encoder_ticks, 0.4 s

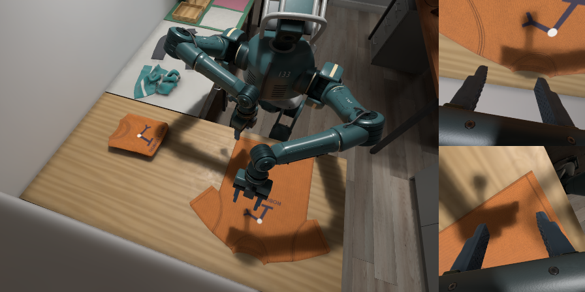R joints 123 13 -105 111 -62 73 7, 331 10 920, 1 0 -100, -99 13 0, 62. L joints 119 27 -118 83 -81 70 -119, 592 160 941, 36 6 -93, -15 99 0, 62. Torso joints 266. Base. Camera 816 183 1673, -43 -25 -87, -52 86 1
3447,2200,852,3314,1345,2883,2128,62,3403,2358,711,2993,1121,2847,689,62,266,0,0,2048

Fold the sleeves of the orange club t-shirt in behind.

3460,2158,824,3324,1348,2833,2337,57,3362,2327,699,2944,1083,2806,702,57,266,0,0,2048
